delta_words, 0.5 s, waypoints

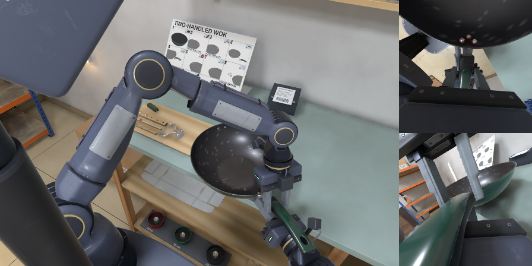R 178 679 456, -45 2 89, 85 32 42, 7. L 205 636 422, 9 96 -26, 94 0 34, 41. Base. Camera 746, 0 67 74, 100 0 0

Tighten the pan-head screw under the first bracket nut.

R up 1 tipaway 0 close 3 L left 8 up 30 away 16 tipnear 5 ccw 12 tipleft 2 close 18 B500500500
